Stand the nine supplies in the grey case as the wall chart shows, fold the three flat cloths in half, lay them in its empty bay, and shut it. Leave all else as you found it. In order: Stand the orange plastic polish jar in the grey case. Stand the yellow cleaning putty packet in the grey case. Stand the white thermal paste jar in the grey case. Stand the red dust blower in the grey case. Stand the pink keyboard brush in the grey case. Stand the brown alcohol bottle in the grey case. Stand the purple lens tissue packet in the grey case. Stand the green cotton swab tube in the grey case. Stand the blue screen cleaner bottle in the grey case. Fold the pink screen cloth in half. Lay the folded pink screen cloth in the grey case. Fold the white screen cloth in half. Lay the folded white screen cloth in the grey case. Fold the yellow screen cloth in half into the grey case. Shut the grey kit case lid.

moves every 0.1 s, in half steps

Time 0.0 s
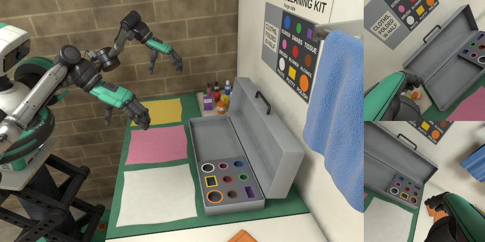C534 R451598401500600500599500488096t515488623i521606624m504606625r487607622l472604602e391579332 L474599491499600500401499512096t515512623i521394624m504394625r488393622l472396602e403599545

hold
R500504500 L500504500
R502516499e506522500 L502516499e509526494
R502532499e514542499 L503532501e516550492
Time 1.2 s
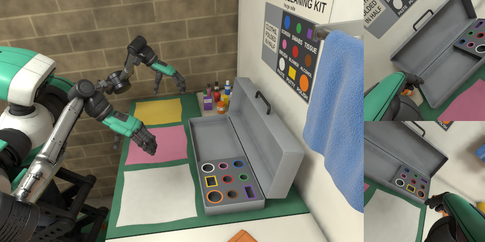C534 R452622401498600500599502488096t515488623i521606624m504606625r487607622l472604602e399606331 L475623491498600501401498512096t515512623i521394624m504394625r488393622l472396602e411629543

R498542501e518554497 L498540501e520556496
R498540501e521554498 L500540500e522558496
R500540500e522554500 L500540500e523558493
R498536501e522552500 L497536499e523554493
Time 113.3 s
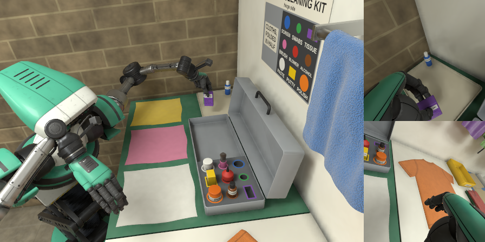C534 R435636370500600500581500442096t515488623i521606624m504606625r487607622l472604602e365628328 L519646525530595491469500405013t514467624i524439625m506440626r490457556l478458551e430624554

L502494435500536500500
L502494435500534500500
L501494433500534500500
L503494432500536500500
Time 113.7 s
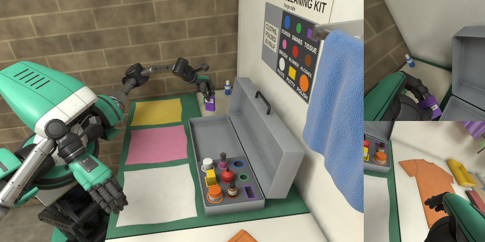C534 R435636370500600500581500442096t515488623i521606624m504606625r487607622l472604602e365628328 L519645511526595484447501415013t514467624i524439625m506440626r490457556l478458551e433626553

L505494431500536500500
L508494428500534500500
L511496420499534498500
L516496414499532498500
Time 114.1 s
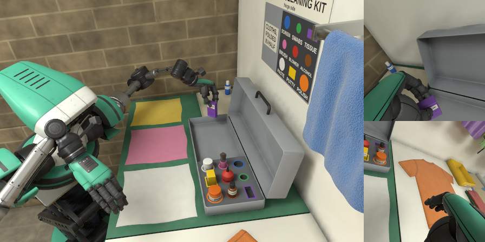C534 R435636370500600500581500442096t515488623i521606624m504606625r487607622l472604602e365628328 L521644495522595478427501431013t514467624i524439625m506440626r490457556l478458551e441629550

L520496408500532500500
L524496404498530501500
L526498402498530501500e584560430
L525498400500530500500
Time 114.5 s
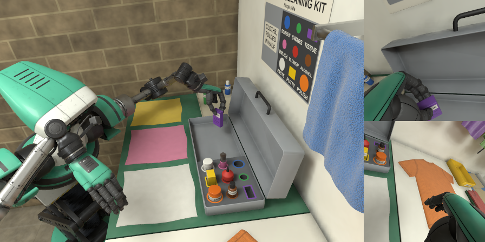C534 R435636370500600499581500442096t515488623i521606624m504606625r487607622l472604602e365628328 L525644476515595473414500449013t514467624i524439625m506440626r490457556l478458551e457641539

L523494401501532497500
L523496401499532498500
L523496401499530498500
L523496401499530498500
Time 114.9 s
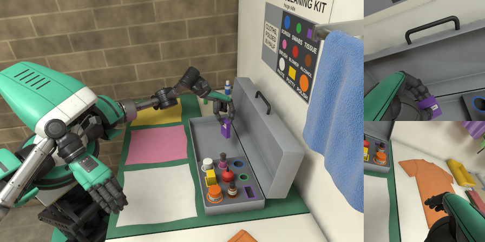C534 R435636370500600499581500442096t515488623i521606624m504606625r487607622l472604602e365629328 L530643455509595471405500470013t514467624i524439625m506439626r490457556l478458551e469648522

L523498401499530498500
L520498399500524500500
L518500398500516500500
L514500400499512498500
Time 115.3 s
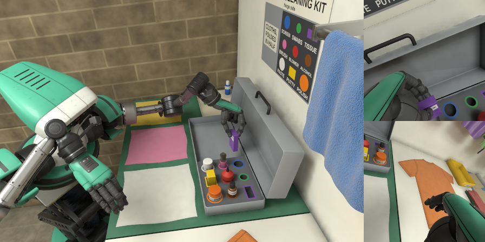C534 R435636370500600499581500442096t515488623i521606624m504606625r487607622l472604602e365629328 L534642434504595470401500487013t514467624i524439625m506439626r490457556l478458551e476649505

L514502400499512498500e515490425
L514502400499510498500e511486425
L514502400499510498500e506484422
L513504398497508499500
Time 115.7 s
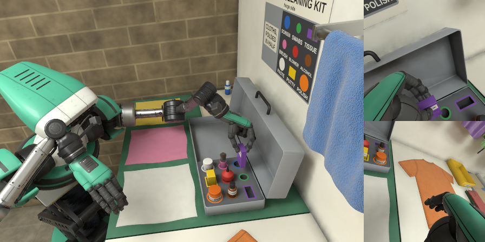C534 R435636370500600499581500442096t515488623i521606624m504606625r487607622l472604602e365629328 L537643412502596471400500495013t514467624i524439625m506439626r490457556l478458551e478646488

L514508400497506499500i499506498m500507497
L511518414
L510524432
L507530458
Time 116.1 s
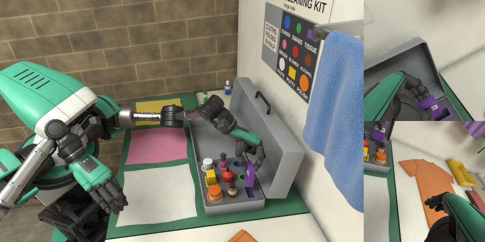C534 R435636369500600500581500442096t515488623i521606624m504606625r487607622l472604602e365628328 L539646394501595470400500499013t514467624i523439625m506440626r490457556l478458551e477643473

L504532483
L502526499
hold
hold
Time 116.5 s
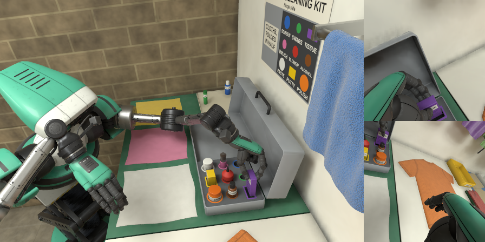C534 R435636370500600500581500442096t515488623i521606624m504606625r487607622l472604602e365628328 L539651392501595470400501498013t514467624i523439625m506440626r490457556l478458551e477646472

hold
hold
L498500501
L493502498500498500500
L493506498500496500500
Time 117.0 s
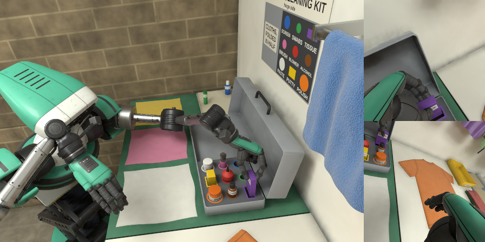C534 R435636370500600500581500442096t515488623i521606624m504606625r487607622l472604602e365628328 L539651392502595469400501497013t514467624i523439625m506440626r490457556l478458551e477646472

L496508500
L500508500
L500508500
L500510500
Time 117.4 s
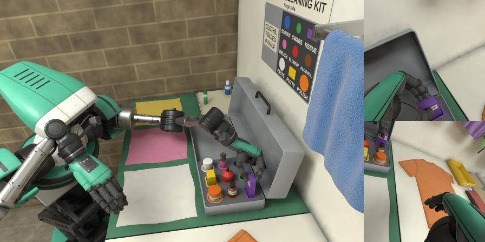C534 R435636369500600500581500442096t515488623i521606624m504606625r487607622l472604602e365628328 L539653392502595470400501496013t514467624i523439625m506440626r490457556l478458551e477647473

L500510500
L500510500
L498508501
L498508501
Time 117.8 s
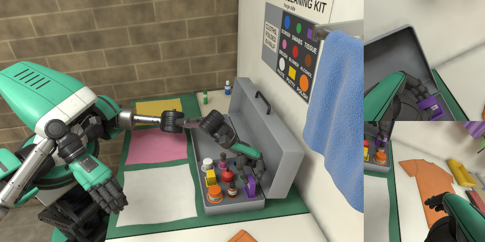C534 R435636369500600500581500442096t515488623i521606624m504606625r487607622l472604602e365628328 L539656391502595470400501496013t514467624i523439625m506440626r490457556l478458551e477649473

L500508500
L500510500
L500510500
L498510501
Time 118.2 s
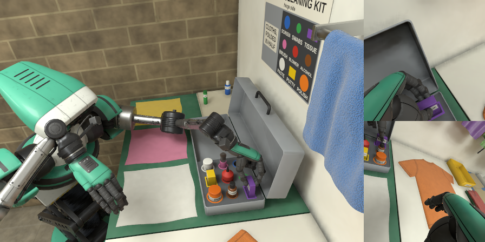C534 R435636369500600500581500442096t515488623i521606624m504606625r487607622l472604602e365628328 L539658391502595470400501496013t514467624i523439625m506440626r490457556l478458551e477650474

L498510501
hold
L500498500
hold
